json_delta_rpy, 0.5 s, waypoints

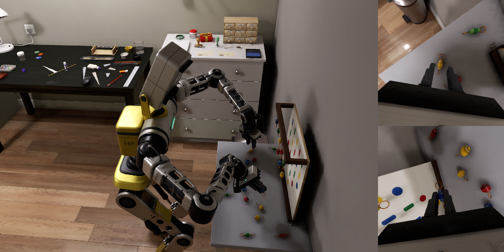R 510 -138 114, 72 0 -69, -69 4 -72, 14. L 483 227 58, 16 14 -98, 68 -73 1, 30. Base. Camera 333 -1134 1205, -10 79 -61, 99 11 -3

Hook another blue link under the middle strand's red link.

{"right": {"position": {"x": 8.7, "y": 42.5, "z": 24.1}, "rotation": {"roll": 26.9, "pitch": -6.5, "yaw": -21.8}, "grip": 0.09}, "left": {"position": {"x": -0.1, "y": -0.2, "z": 0.2}}, "base": {"forward": -0.2, "left": 0.0, "turn_left": 0.0}}
